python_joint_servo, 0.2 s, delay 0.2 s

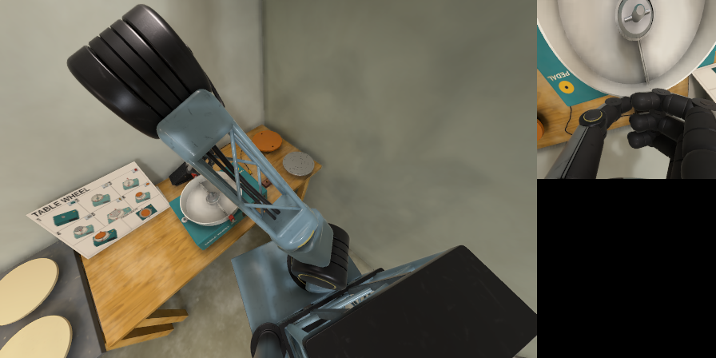R joints -48 35 -35 111 36 38 -99, 663 235 928, 10 7 -99, 1 100 7, 0, tips 0 -1 176, 30 14 133, 0 15 133, -30 14 132. Torso joints 484. Camera 7 174 1626, 54 -23 -81, -40 -92 0
arm.servo_j([-0.837, 0.613, -0.614, 1.929, 0.628, 0.664, -1.723])
arm.gripper.move(0.000)
arm.move_thumb(0.000, -0.001, 0.176)
arm.move_index(0.030, 0.014, 0.133)
arm.move_middle(0.000, 0.015, 0.133)
arm.move_ring(-0.030, 0.014, 0.132)
torso.move(0.484)

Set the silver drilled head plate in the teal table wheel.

arm.servo_j([-0.885, 0.584, -0.700, 2.054, 0.659, 0.539, -1.532])
arm.move_ring(-0.030, 0.014, 0.133)
